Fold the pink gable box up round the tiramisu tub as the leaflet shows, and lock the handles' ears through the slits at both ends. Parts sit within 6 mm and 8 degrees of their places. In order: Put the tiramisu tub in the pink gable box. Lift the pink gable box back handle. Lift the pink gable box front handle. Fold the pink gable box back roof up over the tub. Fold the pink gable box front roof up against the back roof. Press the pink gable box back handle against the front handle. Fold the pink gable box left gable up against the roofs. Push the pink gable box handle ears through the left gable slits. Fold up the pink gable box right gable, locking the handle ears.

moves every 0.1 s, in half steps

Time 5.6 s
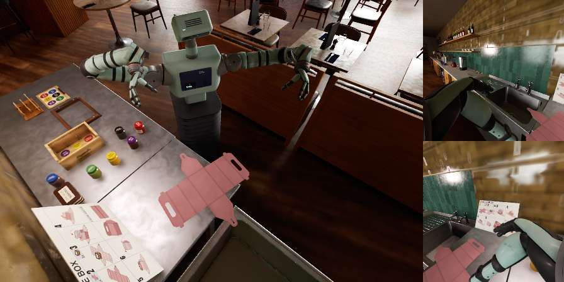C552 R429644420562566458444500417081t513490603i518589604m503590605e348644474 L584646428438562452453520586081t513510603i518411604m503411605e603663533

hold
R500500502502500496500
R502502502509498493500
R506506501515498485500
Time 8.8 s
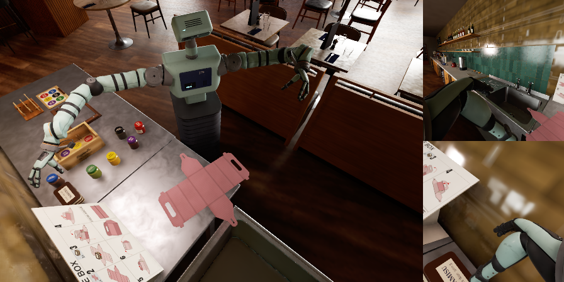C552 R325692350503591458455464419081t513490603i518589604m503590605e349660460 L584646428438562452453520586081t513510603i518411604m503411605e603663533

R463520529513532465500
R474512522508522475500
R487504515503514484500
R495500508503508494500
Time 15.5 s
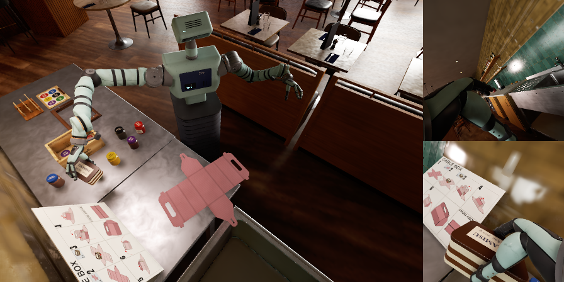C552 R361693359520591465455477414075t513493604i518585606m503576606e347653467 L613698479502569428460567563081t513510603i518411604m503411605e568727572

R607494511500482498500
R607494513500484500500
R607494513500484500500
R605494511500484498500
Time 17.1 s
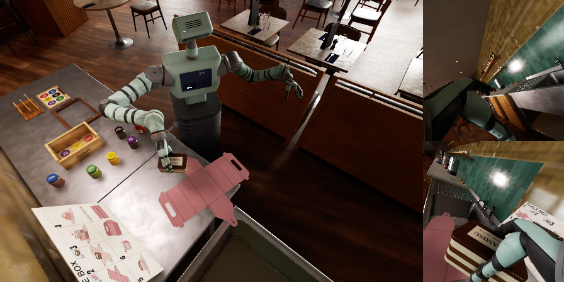C552 R456693369534592479501478403075t513494605i517586605m503577606e372671433 L613699479502569428459567563081t513510603i518411604m503411605e568727572

R601496513498484498500e570508458
R601496513500484498500
R601494513500484500500
R601494513500486500500
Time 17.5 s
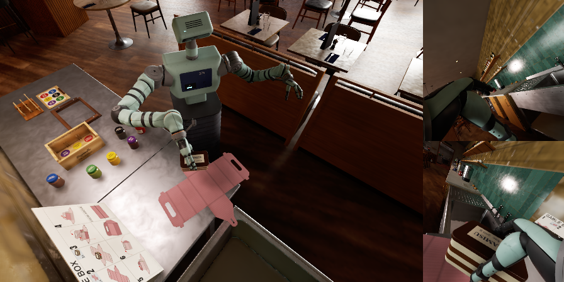C552 R479693371536592483512478403075t513494605i517586605m503577606e388673424 L614699479502569428459567563081t513510603i518411604m503411605e568727572

R601496513498486498500t500516502m501491499
R593496512498486498500
R555494509500490498500
hold
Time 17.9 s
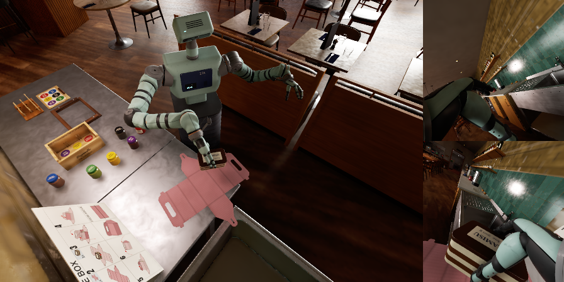C552 R497693373537592487520478405075t512494604i517585605m503577606e404675420 L614699479502569428459567563081t513510603i518411604m503411605e568727572

hold
hold
hold
hold
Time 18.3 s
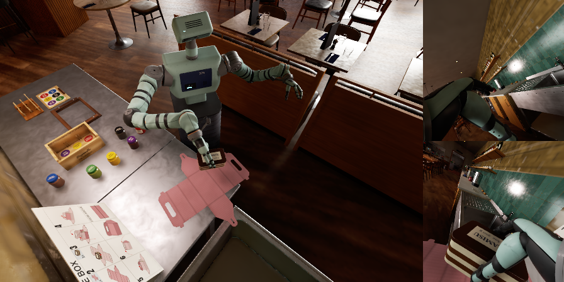C552 R496693373538592486520477405075t512494604i517585605m503577606e403675420 L613698479502569428459567563081t513510603i518411604m503411605e568727572

hold
R496496500
hold
hold
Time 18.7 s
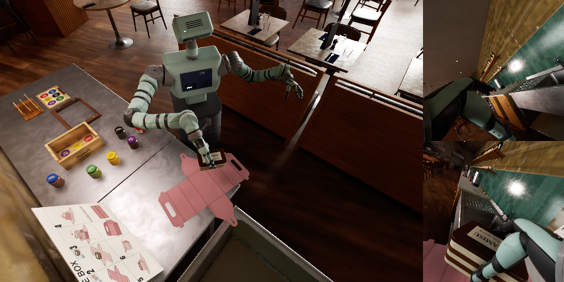C552 R496693373538592486520477405075t512494604i517585605m503577606e403675420 L614699479502569428459567563081t513510603i518411604m503411605e568727572

hold
hold
B500501499
B500504494
B500508487
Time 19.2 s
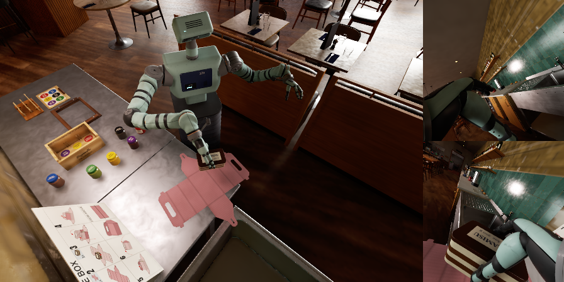C552 R495693373538592486519477405075t512494604i517585605m503577606e403675421 L614698478501569428460567563081t513510603i518411604m503411605e569727571

B500512481
B501516475
B501520468
B501524462
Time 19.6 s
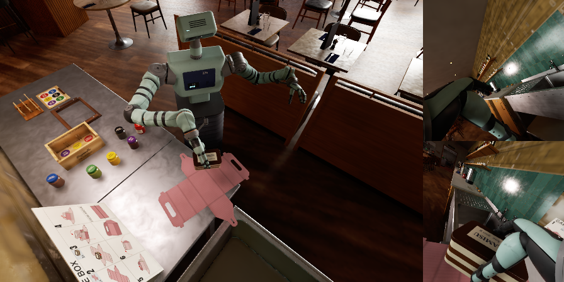C552 R490693373537592483512477403075t512494604i517585605m503577606e402675428 L616698468496569428465567566081t513510603i518411604m503411605e579727565

B502527457
B502530451
B502534446
B503537441
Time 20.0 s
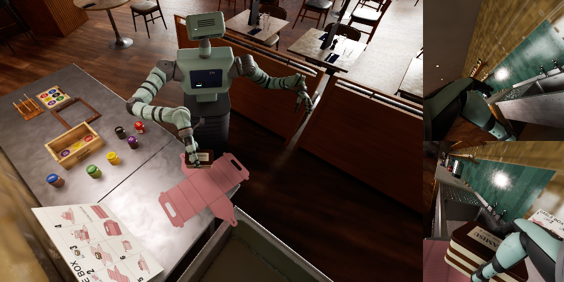C552 R480693374534592478497477403075t512494604i517585605m503577606e402675442 L620698449485569429475567570081t513510603i518411604m503411605e598727550

B504540437
Rt500516503i500492502m501492500 B504542433
B504544429
B504546426
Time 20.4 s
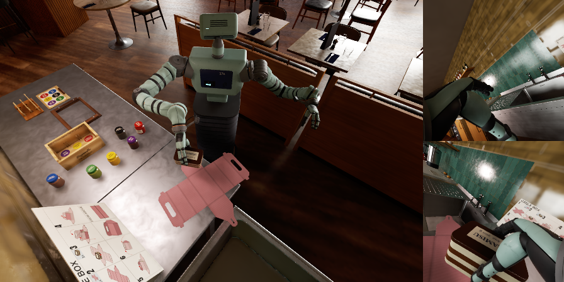C552 R470693377529592472480477405075t512494604i518585605m503577606e405675460 L621699426472569433488567574081t513510603i518411604m503411605e619727526

B504549423
B504550421
B505550419
Ri499492502m501489499 B505551418
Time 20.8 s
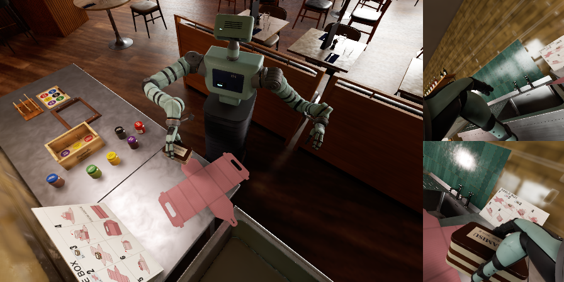C552 R455693386520592465455477414075t512494605i518586605m503578607e414675481 L614699392455569443509567574081t513510603i518411604m503411605e638727492

B505552418
B505551418
Rt502515503 B505551419
B505551420
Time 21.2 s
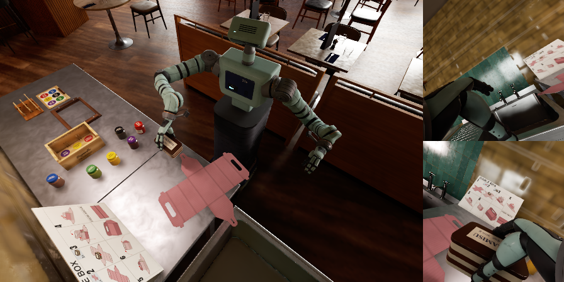C552 R444693397511592461434477428076t512494605i518586605m503578607e428675499 L599699362442569457527567569081t513510603i518411604m503411605e647727453

B505549421
B505548423
B504547425
R500496504 B504545428
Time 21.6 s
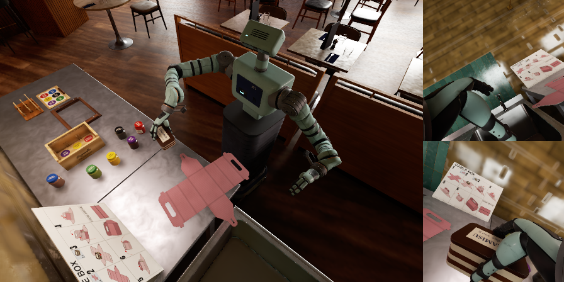C552 R436693409501592460419477446076t513494605i518586605m503578607e445675513 L578699339433569472543567561081t513510603i518411604m503411605e647727415

B504543432
B503540436
B503537441
B503534446
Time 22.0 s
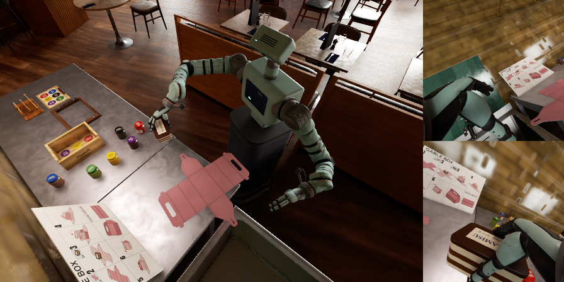C552 R432693421493592460410477463076t513494605i518586605m503578607e462675521 L557699323429569486554567551081t513510603i518411604m503411605e640727385

B502531450
B502528455
B502524461
B501520468
